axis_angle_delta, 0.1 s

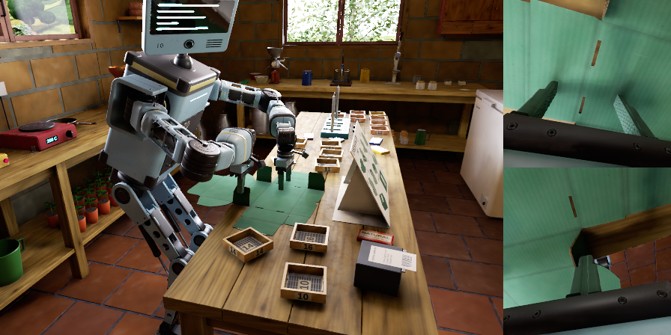R 352 -114 827, -9 2 -100, -16 -99 0, 0. L 486 104 775, 0 0 -100, -15 -99 0, 90. Base. Camera 713 -1303 1406, -24 90 -37, 97 25 -2

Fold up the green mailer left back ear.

right position: 0.3 2.9 -2.1; rotation: -0.08 -1.00 0.00 4.0
left position: 0.0 0.1 -0.4; rotation: -0.49 0.17 0.86 0.1
base: 0.0 0.0 0.0
